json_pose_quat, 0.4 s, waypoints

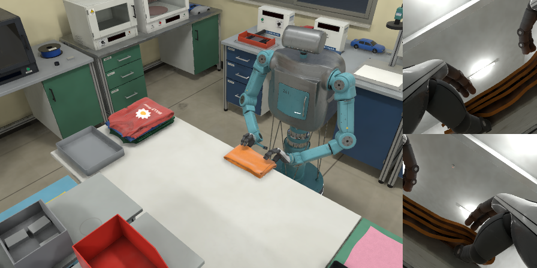R 524 -45 25, 96 24 -12, 11 3 99, 41, tips 15 20 124, 21 76 125, 4 77 125. L 527 106 21, 95 -28 -13, -12 3 -99, 51, tips 16 -6 125, 21 -69 124, 4 -75 124. Base. Camera 1669 826 1204, -55 -58 -60, -70 71 -4
{"right": {"position": [0.524, -0.045, 0.025], "rotation": [0.412, 0.460, 0.589, 0.522], "gripper": 0.041, "thumb": [0.015, 0.020, 0.124], "index": [0.021, 0.076, 0.125], "middle": [0.004, 0.077, 0.125]}, "left": {"position": [0.527, 0.106, 0.021], "rotation": [0.396, -0.453, 0.599, -0.529], "gripper": 0.051, "thumb": [0.016, -0.006, 0.125], "index": [0.021, -0.069, 0.124], "middle": [0.004, -0.075, 0.124]}, "base": [0.000, 0.000, 0.000]}

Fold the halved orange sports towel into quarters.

{"right": {"position": [0.524, -0.045, 0.027], "rotation": [0.407, 0.464, 0.594, 0.517], "gripper": 0.046, "thumb": [0.015, 0.016, 0.125], "middle": [0.004, 0.077, 0.126]}, "left": {"position": [0.526, 0.106, 0.027], "rotation": [0.395, -0.454, 0.602, -0.526], "gripper": 0.034, "thumb": [0.017, -0.032, 0.122], "index": [0.021, -0.065, 0.123], "middle": [0.004, -0.072, 0.124]}}
